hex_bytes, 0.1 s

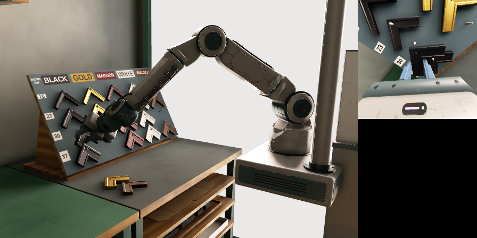R -334 308 1160, -74 48 47, 67 62 41, 29. Camera 449, 0 20 98, 100 -1 0

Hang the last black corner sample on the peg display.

7FB7F8822807807801FFA
